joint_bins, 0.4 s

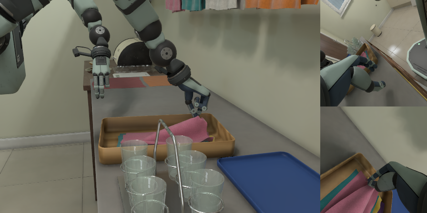R joints 130 2 19 99 25 6 9, 582 -150 69, -1 0 -100, 99 -16 0, 0, tips 10 36 103, 14 42 105, 5 38 53, -8 36 47. L joints 140 30 24 131 0 -18 -95, 344 86 94, 1 -1 -100, 10 99 -1, 40, tips 13 -13 104, 20 -66 106, 5 -66 105, -8 -34 56. Torso joints 674. Base. Camera 245 -889 342, 29 91 -29, 95 -30 0

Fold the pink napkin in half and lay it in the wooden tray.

129 129 128 129 129 127 129 1 128 128 128 128 128 128 128 128 128 128 128 128 128 128 128 128 128 128 128 127 128 128 128 128 128 128 128 128 128 128 128 128 128 128 128 128
